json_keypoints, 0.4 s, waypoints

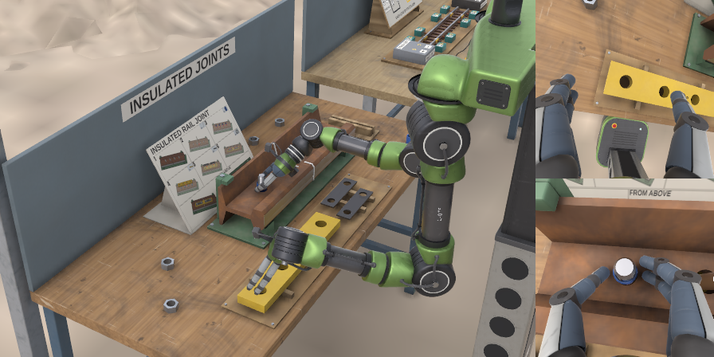R 721 -119 106, 63 11 -77, 17 -99 0, 43, tips 0 -30 146, 12 28 147, -12 32 147. L 468 285 155, 50 -10 -86, 14 -97 20, 126, tips 0 75 145, 12 -74 147, -12 -74 147. Base. Camera -326 1613 1415, 43 -73 -54, -86 -51 0
{"right": {"points": [645.4, -132.4, 197.8, 715.8, -88.2, 105.6, 726.6, -150.4, 105.7], "thumb": [0.0, -30.1, 145.7], "index": [11.5, 28.4, 147.0], "middle": [-11.5, 32.0, 146.5]}, "left": {"points": [408.8, 297.2, 258.5, 478.6, 214.1, 169.3, 457.7, 355.8, 140.6], "thumb": [0.0, 75.2, 145.4], "index": [11.5, -74.1, 146.5], "middle": [-11.5, -74.1, 146.5]}, "base": [0.0, 0.0, 0.000]}

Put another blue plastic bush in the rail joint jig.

{"right": {"points": [646.2, -137.1, 249.8, 715.4, -88.7, 156.8, 728.2, -162.1, 157.9], "thumb": [0.0, -36.1, 145.7], "index": [11.5, 35.4, 147.0], "middle": [-11.5, 36.7, 146.5]}, "left": {"points": [409.1, 296.6, 258.6, 478.9, 213.5, 169.3, 458.1, 355.2, 140.7]}, "base": [-0.1, 0.6, 0.000]}
